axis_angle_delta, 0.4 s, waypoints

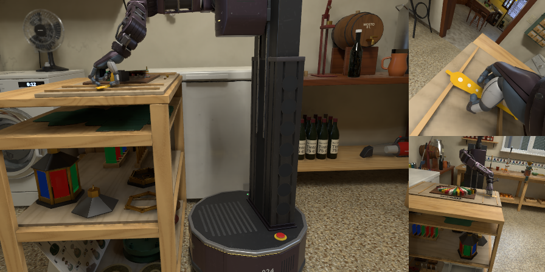R 526 125 850, 4 17 -98, 98 -19 0, 17, tips 13 18 91, 14 60 92, 6 37 62, -8 34 55, -18 33 50. Base. Camera 395 1126 944, -18 -95 -27, -98 19 -2

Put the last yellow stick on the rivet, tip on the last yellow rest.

position: 0.0 -0.1 -0.3; rotation: 0.62 -0.73 0.29 0.1; gripper: 0.9; thumb: 0.1 0.3 0.0; index: 0.1 -0.7 0.0; middle: 0.0 0.0 0.0; ring: 0.0 0.0 0.0; little: 0.0 0.0 0.0
base: 0.0 0.0 0.0
